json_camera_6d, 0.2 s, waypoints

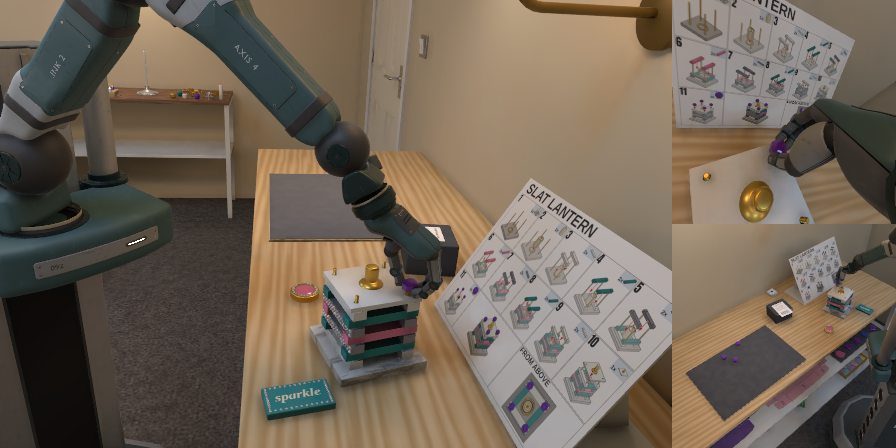R 113 90 812, -1 80 60, 87 30 -39, 17, tips 16 32 124, 21 65 125, 4 63 125. Base. Camera 545, 5 -92 -39
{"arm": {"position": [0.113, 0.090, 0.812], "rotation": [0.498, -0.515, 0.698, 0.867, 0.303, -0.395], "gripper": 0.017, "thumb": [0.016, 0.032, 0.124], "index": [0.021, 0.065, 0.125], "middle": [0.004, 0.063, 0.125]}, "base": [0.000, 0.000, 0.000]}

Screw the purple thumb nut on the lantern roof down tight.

{"arm": {"position": [0.113, 0.089, 0.810], "rotation": [0.553, -0.534, 0.640, 0.833, 0.329, -0.445], "gripper": 0.002, "thumb": [0.027, 0.064, 0.109], "index": [0.020, 0.046, 0.118], "middle": [0.005, 0.054, 0.122]}, "base": [0.000, 0.000, 0.000]}
